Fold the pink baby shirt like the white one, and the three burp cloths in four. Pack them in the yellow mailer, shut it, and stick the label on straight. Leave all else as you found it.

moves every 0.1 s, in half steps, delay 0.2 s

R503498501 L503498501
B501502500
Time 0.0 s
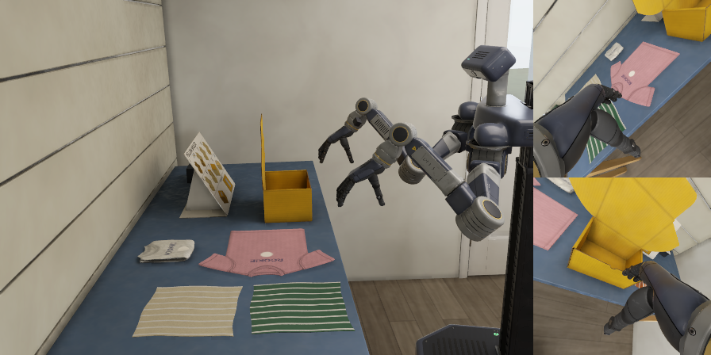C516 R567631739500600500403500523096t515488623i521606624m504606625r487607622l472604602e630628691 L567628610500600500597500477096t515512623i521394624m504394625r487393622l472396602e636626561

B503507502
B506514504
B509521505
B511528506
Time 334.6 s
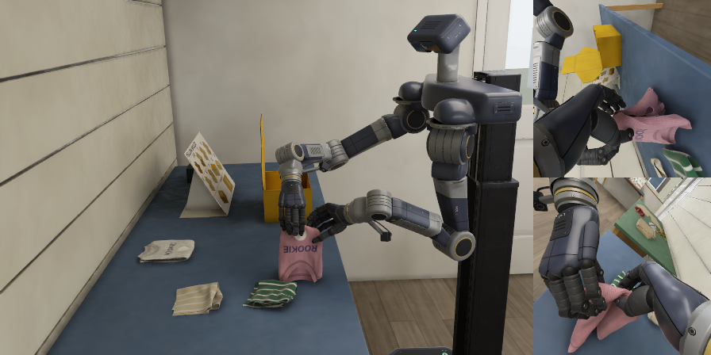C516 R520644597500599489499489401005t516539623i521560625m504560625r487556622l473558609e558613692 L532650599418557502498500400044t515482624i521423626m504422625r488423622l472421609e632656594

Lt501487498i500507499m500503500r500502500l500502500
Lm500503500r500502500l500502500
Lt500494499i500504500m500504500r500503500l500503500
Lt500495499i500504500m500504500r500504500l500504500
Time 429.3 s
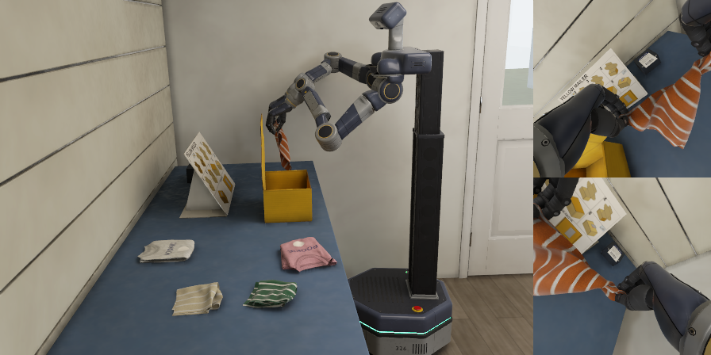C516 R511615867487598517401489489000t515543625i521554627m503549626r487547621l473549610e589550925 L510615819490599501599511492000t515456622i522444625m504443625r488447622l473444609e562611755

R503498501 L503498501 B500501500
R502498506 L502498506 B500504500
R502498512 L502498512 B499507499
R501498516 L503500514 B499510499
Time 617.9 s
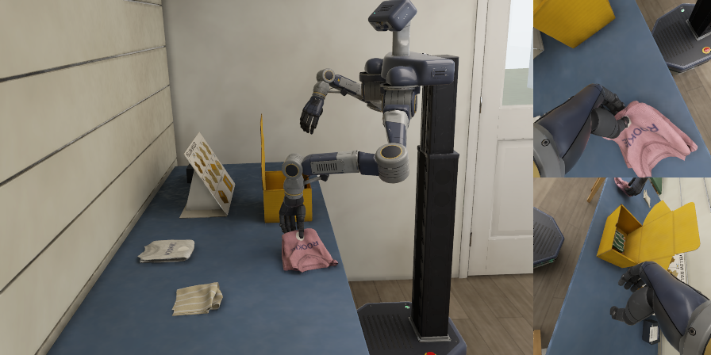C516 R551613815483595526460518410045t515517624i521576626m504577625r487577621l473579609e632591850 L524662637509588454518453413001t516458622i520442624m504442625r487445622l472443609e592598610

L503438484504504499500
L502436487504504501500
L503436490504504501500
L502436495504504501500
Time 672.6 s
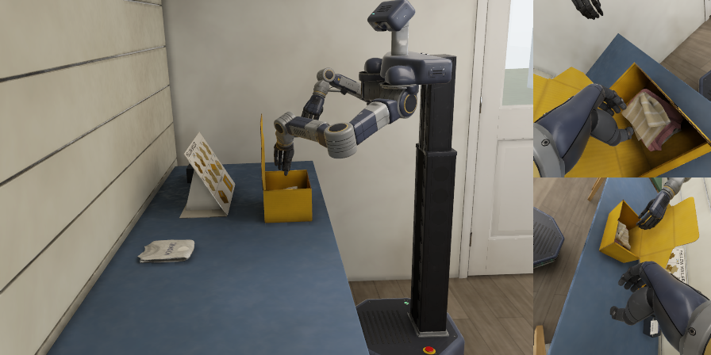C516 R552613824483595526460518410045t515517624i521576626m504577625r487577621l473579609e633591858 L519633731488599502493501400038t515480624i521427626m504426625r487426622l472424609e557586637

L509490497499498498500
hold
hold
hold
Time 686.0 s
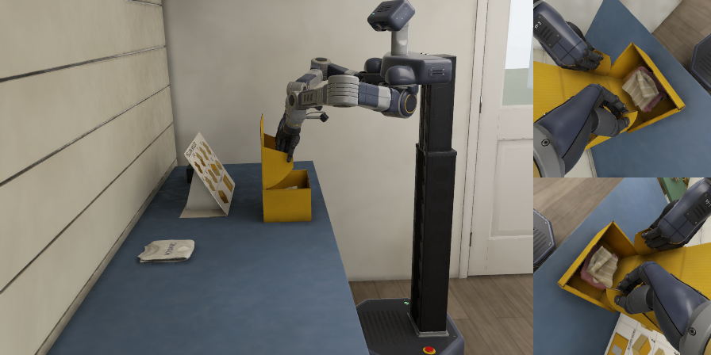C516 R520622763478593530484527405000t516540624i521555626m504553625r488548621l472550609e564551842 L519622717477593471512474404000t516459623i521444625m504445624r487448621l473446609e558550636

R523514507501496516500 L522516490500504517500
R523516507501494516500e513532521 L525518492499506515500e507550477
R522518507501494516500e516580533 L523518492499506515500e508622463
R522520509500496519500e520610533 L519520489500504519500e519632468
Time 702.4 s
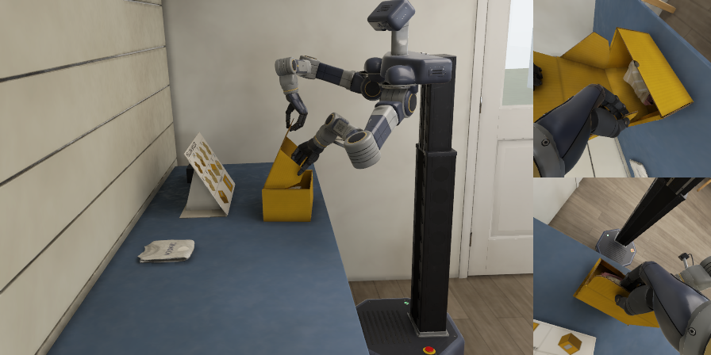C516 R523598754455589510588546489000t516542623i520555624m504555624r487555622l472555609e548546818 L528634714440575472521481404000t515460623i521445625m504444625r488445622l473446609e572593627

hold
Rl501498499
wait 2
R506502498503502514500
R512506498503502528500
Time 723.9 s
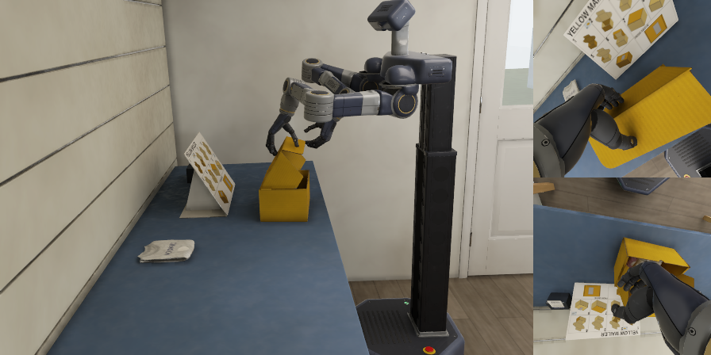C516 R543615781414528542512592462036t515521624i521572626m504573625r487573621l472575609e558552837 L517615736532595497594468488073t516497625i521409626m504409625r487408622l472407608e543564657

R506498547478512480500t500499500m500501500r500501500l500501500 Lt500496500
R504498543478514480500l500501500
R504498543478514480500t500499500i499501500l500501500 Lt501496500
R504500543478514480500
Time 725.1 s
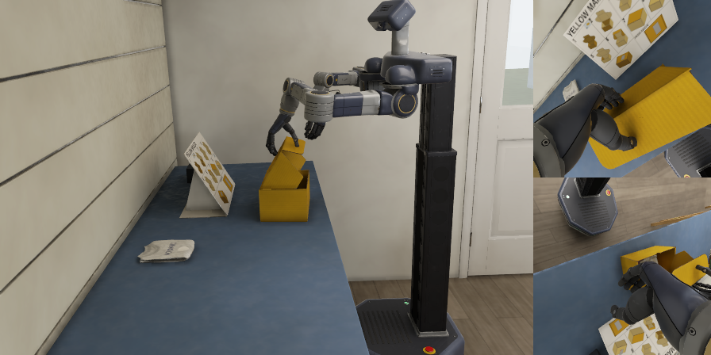C516 R547617810451580534527551418041t515519624i521575626m504575625r488576621l472578609e618566865 L517615736532595496594468488074t515498624i521409626m504409625r487408622l472407608e543564657

R507504544480512479500t500499500m500501500r500501500l500501500 Lt502496500
R507506544480514479500t500499500
R506504536484512484500
R506500517491506492500
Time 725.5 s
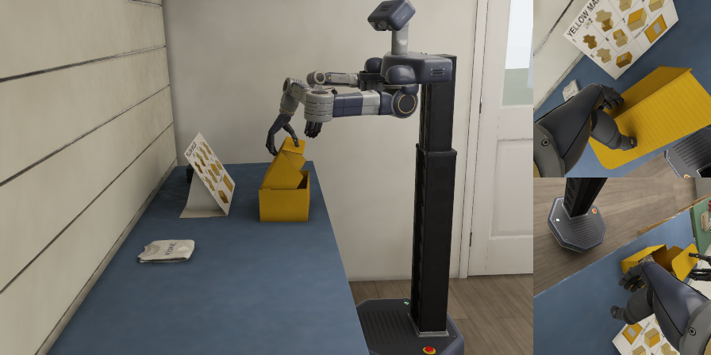C516 R549618819465590525526535410042t515518624i521576626m504576625r488576621l472578609e622569864 L517615736532595496594468488074t515498625i521409626m504409625r487408622l472407608e543564657

hold
hold
R501500497
hold
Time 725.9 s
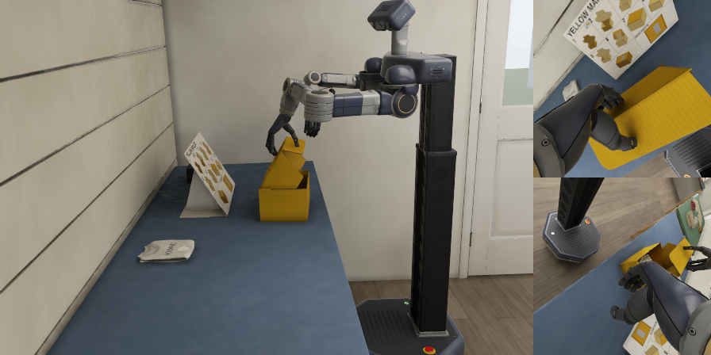C516 R550618823473594519523525406043t515518624i521576626m504577625r488577621l472579609e624571864 L517615736532595496594468488074t515498624i521409626m504409625r487408622l472407608e543564657

hold
R501500496
Lt502495501
hold
hold
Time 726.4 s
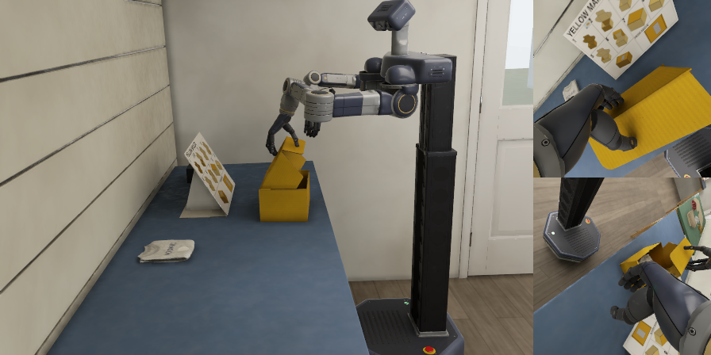C516 R550619823473594519523526406043t515518624i521576626m504577625r488577621l472579609e624571864 L517615736532595496594468488074t515498624i521409626m504409625r487408622l472407608e543564657

hold
L502504499501500508500t501498500i500501500m500502500r500502500l500502501
L504506499501500515500t501496500m500501500r500505500l500504501
L503508497501500516500t501492500i500502500m500502500l500504501
L503508497501500516500t501491501
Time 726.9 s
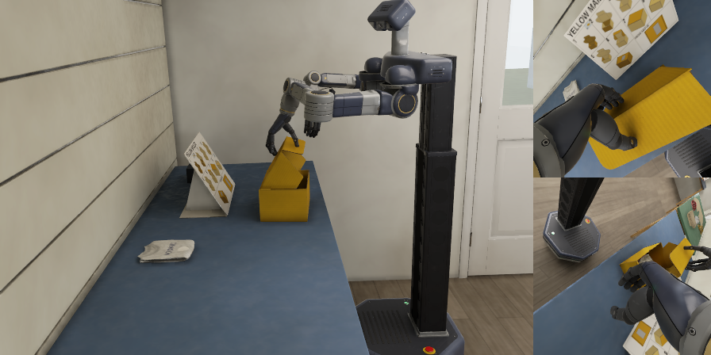C516 R549619823473594519523526406043t515518624i521576626m504577625r488577621l472579609e624571864 L517616736529596496595471488074t515499624i521409626m504410625r487409622l472408608e543564657

L503508497503498516500
L503508497504498518500
L503510497502500518500
L504510499502500518500
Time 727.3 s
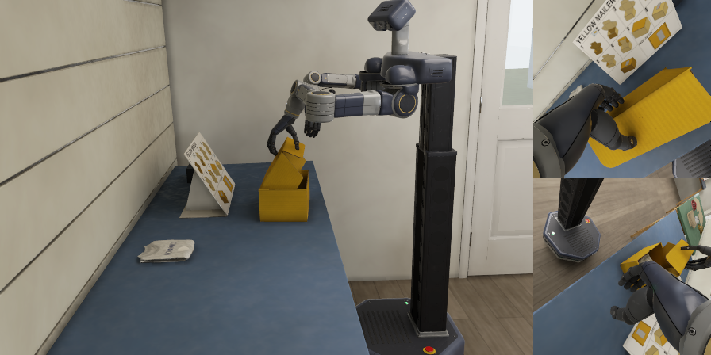C516 R550619823473594519523526406043t515518624i521576626m504577625r488577621l472579609e624571864 L517617736519598498597481488070t515496625i521411626m504411625r487413622l472411609e543564655

L501508497503500520500
L501508497503500520500
L503510497502500518500t500494500i500502500m500502500r500502500l500502500e501500497
L506510498502500518500e501496502
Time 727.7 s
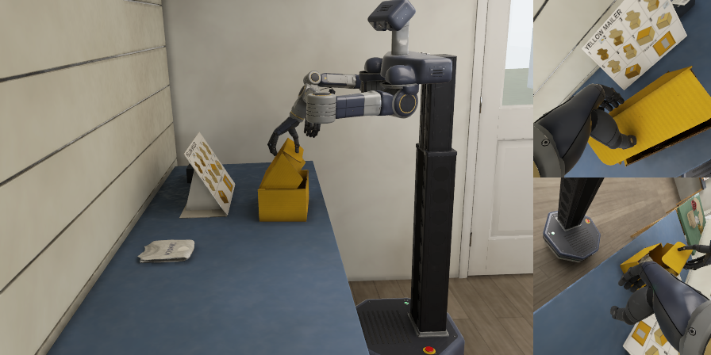C516 R550619823473594519523526406043t515518624i521576626m504577625r488577621l472579609e624571864 L517618736504600500599496487068t515494625i521411626m504411625r487413622l472411609e544565653

L508510497503500520500
L511512496503500520500t500495500i500503500m500503500r500503500l500502500
L513514495501500523500t501495500r500503500l500503500
L513516495501500523500
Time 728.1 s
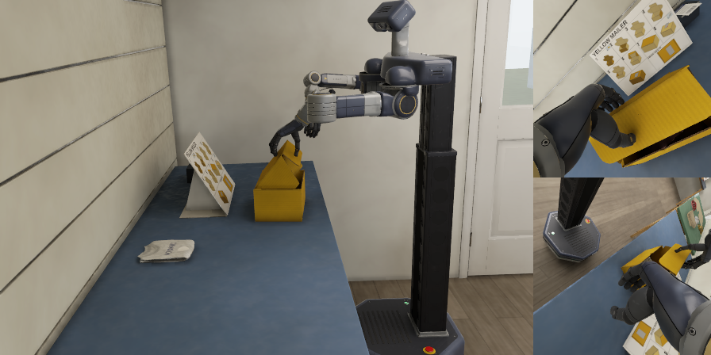C516 R550619823473594519523526406043t515518624i521576626m504577625r488577621l472579609e624571864 L518620736490600502599510487063t515491625i521413626m504413625r488415622l472413609e544565653

L516518497503500522500
L516518497503500520500t500494500i500503500m500503500r500503500l500503500
L512512498503500514500t500495499i500504499m500504499l500502500
Lt500494499i500505499m500504499
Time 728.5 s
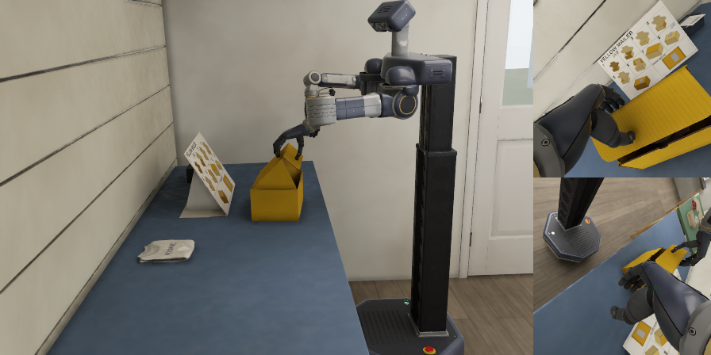C516 R549619823473594519523526406043t515518624i521576626m504577625r488577621l472579609e624571864 L520624736475597503596525488057t515487625i521415626m504415625r488418622l472416609e544569654

Lm500504500l500503500
Lt500494500i500504500m500504500l500504500
Lt501493500
Lm500504500
Li500504500l500501500
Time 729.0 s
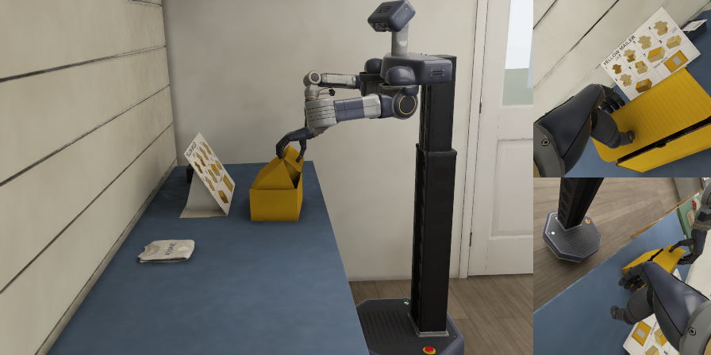C516 R549619823473594519523526406043t515518624i521576626m504577625r488577621l472579609e624571864 L521624736471596504595529488053t515486624i521419625m504418625r488420622l472422609e544569655

Lt501493499
R495498498t500498500i500502500m500502500r500502500l500502500 Lt500493499m500504499r500501500l500501500
R464500487499504496500 Li500504500l500501500
R430500475496510493500t500496500i500504500m500503500r500503500l500503500 Lt500493499m500504499
R414502466494512494500 Lm500504500r500501500l500501500
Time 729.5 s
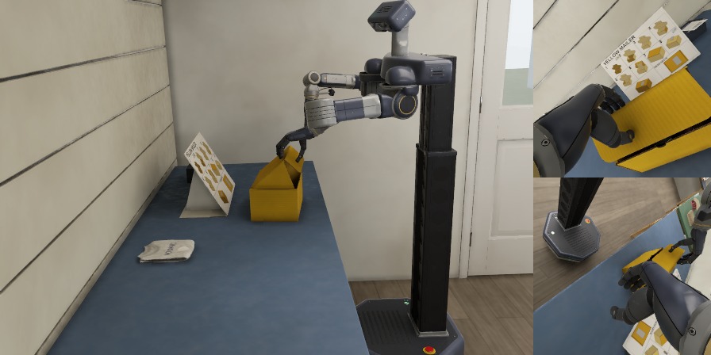C516 R546619822474595519522525406046t515517624i521577626m504578626r488578621l472580609e620571864 L521624736471596504595529488049t515484624i521420625m504420625r488421622l472423609e544569655

R413504462494512496500t500496500i500504500m500503500r500503500l500503500
R419506456494510496500r500503500 Lt501494500l500501500
R424506450494510496500t500497500i500503500m500503500r500504500l500504500 Lt501496500r500501500l500502500
R427508447494512496500 Lt500497500i500501500
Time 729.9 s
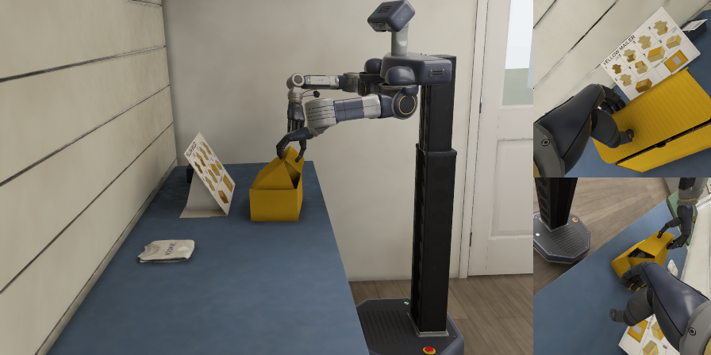C516 R527620814481597517515520403054t515513624i521581626m504581626r488581621l472583609e598570863 L521624736471596504595529488047t515484624i521422625m504421625r488421622l472424609e544569655

R430512444494512496500t500497500i500503500m500503500r500503500l501503500 Lt500498500
R432514439494512496500t501497500m500503500 Lt500499500
R435514435494512496500t501496500i500503500m500503500r500503500l500502500 Lm500502500
R439514432494510496500i500503500m500503500r500503500l500502500
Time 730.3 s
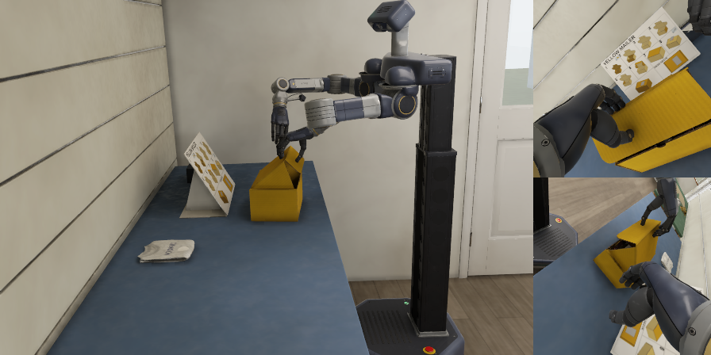C516 R513622804486598514508515401059t514510624i521584626m504584625r488585621l472587609e585571859 L521624736471596504595529488047t515484624i521421625m504422626r488422622l472425609e543569655

R442516431494510496500t500497500i500503500m500503500r500503500l500503499 Lt500499500i501500500
R446518430494512496500t500497500i500503500m500503500r500503500
R449520426494512496500t500496500i500503500m500503500r500503500l500503499
R452520423492512496500i500503500m500503500r500503500
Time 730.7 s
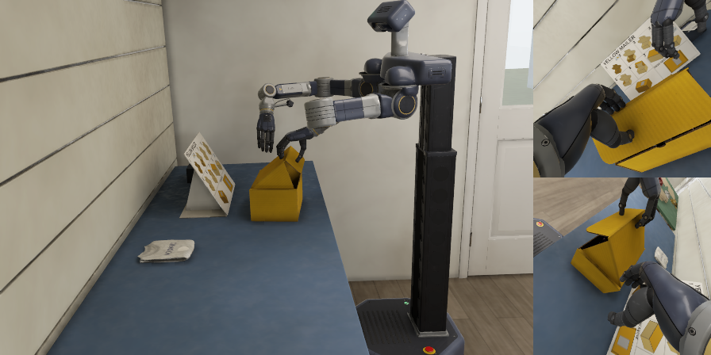C516 R498627787493599510499510401067t515506624i521588626m504588625r488588621l473589609e565573846 L521624736471596504595529488048t515485624i521422625m504422626r488422622l472425609e543569655

R457520424492510496500t500497500i500503500m500503500r500503500l499505498
R459520423494510496500t500497500i500503500m500503500r500503500l500503499
R460522421494512496500t500496500i500503500m500504500r500503500l500504499
R462524420494512496500i500503500r500503500
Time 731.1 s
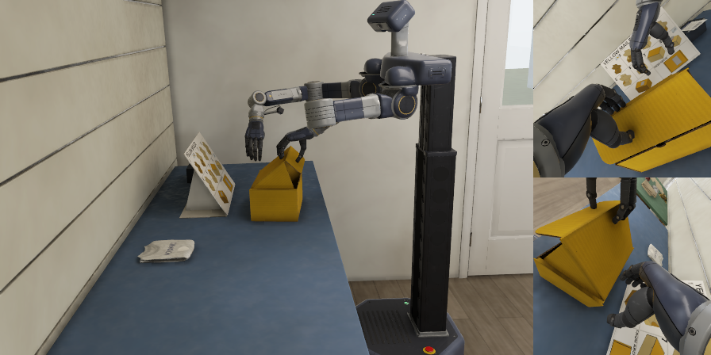C516 R488632771498600506491505401074t515502624i521592626m504591625r488592621l473592608e554576834 L521624736471596504595529488048t515485624i522422625m504422626r488422622l472425609e543569655

R464524419494512496500t500497500i500503500m500504500r500504500l500504498
R466522419494512496500t500497500i500503500
R472524425495510498500t500498500
R484532453496506499500
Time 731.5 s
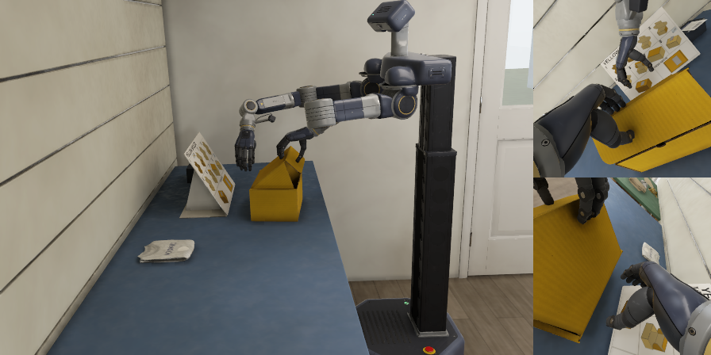C516 R480637753503600501482502402083t515498624i521596626m504596626r487596621l473594607e545579818 L521624736471596504595529488048t515485624i522422625m504422626r488422622l472425609e543569655

R497542484
R504546501
R505546502
R504546501
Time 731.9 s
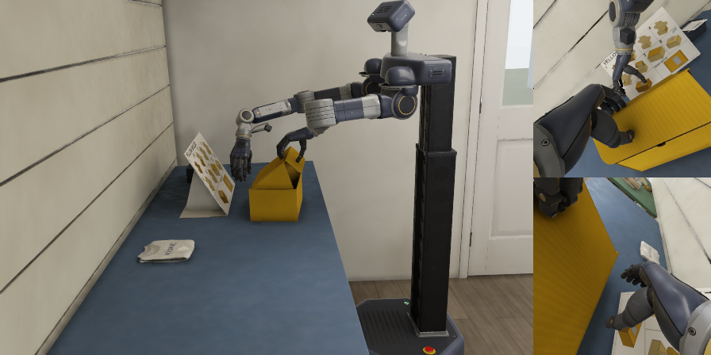C516 R478646746503600499479500402084t515497624i521597626m504596626r487597621l473594607e544584811 L521624735471596504595529488048t515485624i522422625m504422626r488422622l472425609e543569655

R504542501
R508524499
R512508498
R515498499
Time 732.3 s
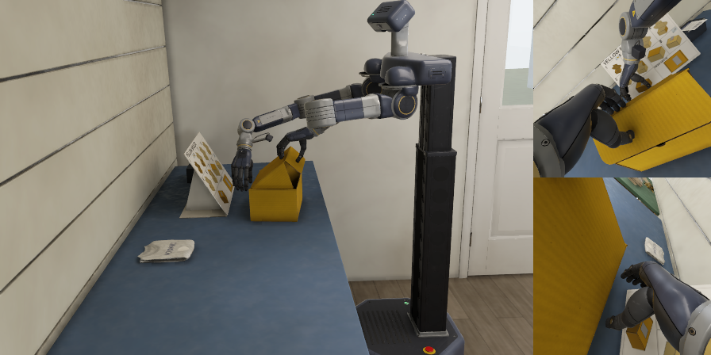C516 R478654747503600499479500402084t515497624i521597626m504596626r487597621l473594607e545588810 L521624735471596504595529488048t515485624i522422625m504422626r488422622l472425609e544569655

R515498499
hold
hold
hold
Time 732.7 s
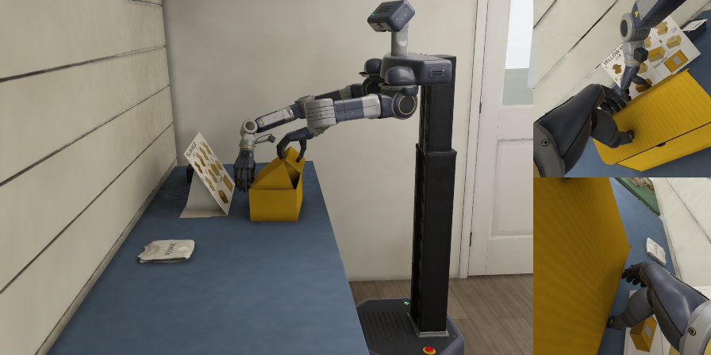C516 R480655746503600499479500402084t515497624i521597626m504596626r487597621l473594607e546588812 L521624735471596504595529488048t515485624i522422625m504422626r488422622l472425609e544569655

hold
hold
R504496501
hold
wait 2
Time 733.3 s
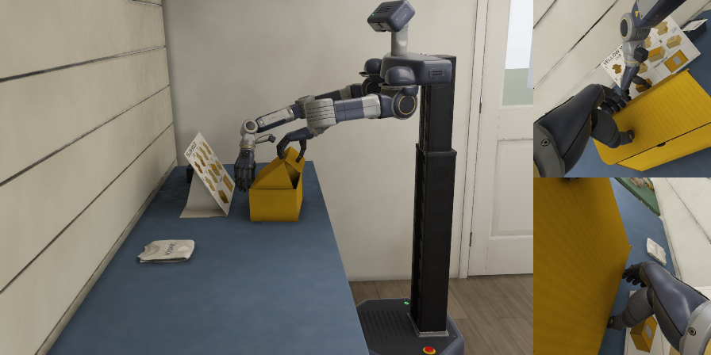C516 R481654746503600499480500402084t515497624i521597626m504596626r487597621l473594607e546588812 L521624735471596504595529488048t515485624i522422625m504422626r488422622l472425609e544569655

R506498500
R510498499500498500500
R513500500
R512500498500498500500
R512500498500498500500
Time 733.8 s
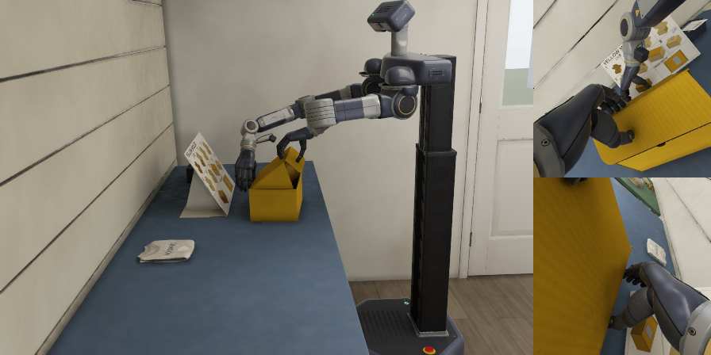C516 R482654746503600499480500402084t515497624i521597626m504596626r487597621l473594607e546588814 L521624735471596504595529488048t515486624i522422625m504422626r488422622l472425609e544569655

R514498497
R516498497500496500500
R516500497 L502500499t500498500m500498500r500498500l500493500
R518500496500496500500i502499500
